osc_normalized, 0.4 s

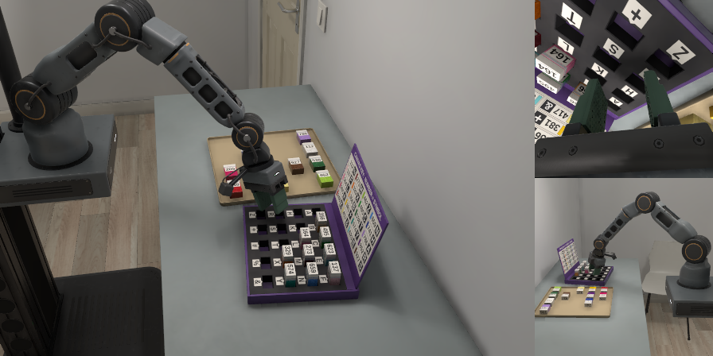R 568 -259 74, 26 -25 -93, -56 74 -36, 43. Base. Camera 383 -1138 804, 15 79 -59, 98 -18 2

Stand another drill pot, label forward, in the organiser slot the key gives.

[0.098, 0.361, 0.003, -0.253, 0.276, 0.291, 0.08, 0.000, 0.000, 0.000]
